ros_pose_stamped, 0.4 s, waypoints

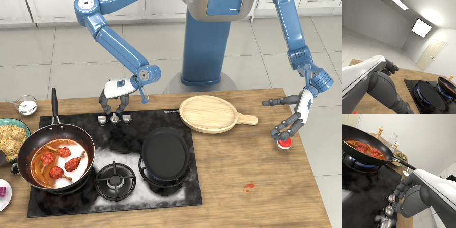R 643 -579 112, -1 -18 -98, -10 -98 18, 21, tips 21 45 177, 33 88 178, 9 87 178, -14 57 94, -30 56 85. L 834 85 243, 1 -89 -45, -100 3 -7, 136, tips 21 15 175, 30 -148 177, 6 -149 178, -18 -150 173, -40 -147 146. Camera 1770 -468 1549, -60 8 -80, 9 99 3
right_pose: {position: {x: 0.6428, y: -0.5787, z: 0.1118}, orientation: {x: 0.995, y: -0.051, z: 0.000, w: 0.090}}
right_gripper: {position: 0.0210}
right_thumb: {thumb_x: 0.0214, thumb_y: 0.0452, thumb_z: 0.1769}
right_index: {index_x: 0.0334, index_y: 0.0876, index_z: 0.1778}
right_middle: {middle_x: 0.0090, middle_y: 0.0875, middle_z: 0.1777}
right_ring: {ring_x: -0.0139, ring_y: 0.0571, ring_z: 0.0937}
right_little: {little_x: -0.0301, little_y: 0.0556, little_z: 0.0846}
left_pose: {position: {x: 0.8337, y: 0.0852, z: 0.2427}, orientation: {x: 0.579, y: -0.623, z: 0.388, w: 0.355}}
left_gripper: {position: 0.1363}
left_thumb: {thumb_x: 0.0213, thumb_y: 0.0154, thumb_z: 0.1753}
left_index: {index_x: 0.0299, index_y: -0.1484, index_z: 0.1770}
left_middle: {middle_x: 0.0056, middle_y: -0.1490, middle_z: 0.1779}
left_ring: {ring_x: -0.0178, ring_y: -0.1499, ring_z: 0.1726}
left_little: {little_x: -0.0399, little_y: -0.1470, little_z: 0.1459}

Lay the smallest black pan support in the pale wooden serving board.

right_pose: {position: {x: 0.6693, y: -0.5756, z: 0.1273}, orientation: {x: 0.994, y: -0.048, z: 0.001, w: 0.095}}
right_gripper: {position: 0.0214}
right_thumb: {thumb_x: 0.0213, thumb_y: 0.0444, thumb_z: 0.1769}
right_index: {index_x: 0.0334, index_y: 0.0877, index_z: 0.1778}
right_middle: {middle_x: 0.0089, middle_y: 0.0868, middle_z: 0.1777}
right_ring: {ring_x: -0.0139, ring_y: 0.0570, ring_z: 0.0938}
right_little: {little_x: -0.0304, little_y: 0.0559, little_z: 0.0847}
left_pose: {position: {x: 0.8343, y: 0.0849, z: 0.2423}, orientation: {x: 0.578, y: -0.623, z: 0.388, w: 0.355}}
